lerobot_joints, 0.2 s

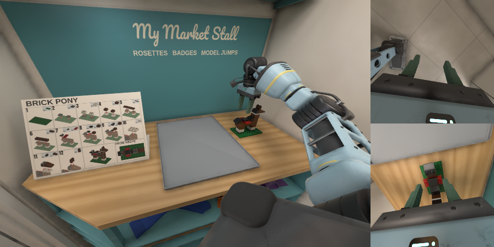R joints 134 82 -81 63 -100 112 97, 399 -709 1015, -1 -1 -100, 89 -46 0, 52. L joints 22 16 -69 26 -134 22 -155, -33 293 260, -32 0 -95, 1 100 0, 60. Torso joints 361. Base. Head -45 31. Camera 194 -64 1285, 61 -61 -52, -71 -71 0
{"right_j1.pos": 134.3, "right_j2.pos": 82.4, "right_j3.pos": -80.5, "right_j4.pos": 63.4, "right_j5.pos": -100.1, "right_j6.pos": 111.9, "right_j7.pos": 96.7, "right_grip.pos": 47, "left_j1.pos": 22.2, "left_j2.pos": 15.7, "left_j3.pos": -69.0, "left_j4.pos": 26.4, "left_j5.pos": -134.1, "left_j6.pos": 21.5, "left_j7.pos": -155.2, "left_grip.pos": 55, "t1.pos": 361.0, "forward.pos": 0.0, "left.pos": 0.0, "turn_left.pos": 0.0, "pan.pos": -44.9, "tilt.pos": 31.0}

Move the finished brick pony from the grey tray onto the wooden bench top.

{"right_j1.pos": 136.9, "right_j2.pos": 79.0, "right_j3.pos": -80.7, "right_j4.pos": 67.9, "right_j5.pos": -97.9, "right_j6.pos": 115.4, "right_j7.pos": 104.8, "right_grip.pos": 47, "left_j1.pos": 22.3, "left_j2.pos": 15.5, "left_j3.pos": -69.0, "left_j4.pos": 26.0, "left_j5.pos": -133.7, "left_j6.pos": 21.4, "left_j7.pos": -155.6, "left_grip.pos": 55, "t1.pos": 361.3, "forward.pos": 0.0, "left.pos": -0.3, "turn_left.pos": 0.0, "pan.pos": -44.9, "tilt.pos": 31.1}
